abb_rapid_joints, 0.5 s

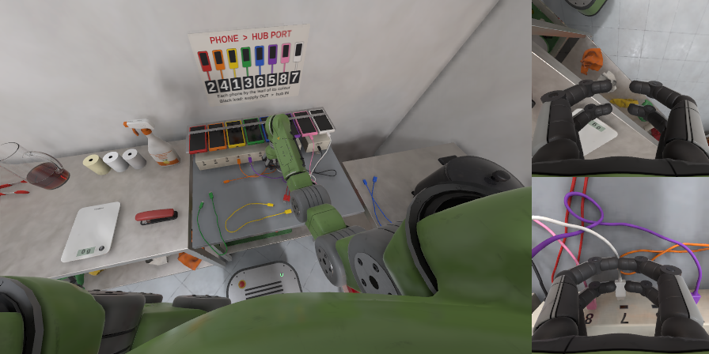R joints -4 14 39 49 135 127 49, 585 -161 31, 0 0 -100, 0 100 0, 0, tips 19 -7 131, 18 3 130, -18 13 130, -18 -14 130. L joints 75 -32 87 55 124 143 4, 176 555 103, 0 0 -100, -71 71 0, 21, tips 18 18 131, 18 -18 130, -18 -19 130, -18 19 131. Torso joints 704. Base. Camera 100 -13 736, 52 -11 -85, -20 -98 0
T_ROB_R: MoveAbsJ [-4.2,14.2,38.8,49.1,134.6,127.2,49.2], vmax, fine, tool0;
T_ROB_R: g_MoveTo 0.0;
T_ROB_R: Set_thumb [19.1,-7.3,130.7];
T_ROB_R: Set_index [18.4,3.0,129.6];
T_ROB_R: Set_middle [-18.4,13.0,129.6];
T_ROB_R: Set_ring [-18.4,-14.0,130.1];
T_ROB_L: MoveAbsJ [75.3,-32.0,87.4,55.1,124.0,142.9,3.7], vmax, fine, tool0;
T_ROB_L: g_MoveTo 20.8;
T_ROB_L: Set_thumb [18.4,18.5,130.7];
T_ROB_L: Set_index [18.4,-18.4,130.3];
T_ROB_L: Set_middle [-18.4,-18.8,130.3];
T_ROB_L: Set_ring [-18.4,18.7,130.6];
Set_torso [704.3];
Set_base [0.0,0.0,0.0];

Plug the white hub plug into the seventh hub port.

T_ROB_R: MoveAbsJ [-4.4,22.1,33.2,44.3,137.0,123.2,51.8], vmax, fine, tool0;
T_ROB_R: g_MoveTo 0.5;
T_ROB_R: Set_thumb [18.6,16.1,109.4];
T_ROB_R: Set_index [18.4,-28.8,96.5];
T_ROB_R: Set_middle [-18.4,-20.0,101.5];
T_ROB_R: Set_ring [-18.4,19.9,100.2];
T_ROB_L: g_MoveTo 20.4;
T_ROB_L: Set_thumb [18.4,17.7,130.1];
T_ROB_L: Set_index [18.4,-18.5,130.2];
T_ROB_L: Set_middle [-18.4,-19.1,130.2];
T_ROB_L: Set_ring [-18.4,18.6,130.6];
Set_base [0.1,0.2,0.0];
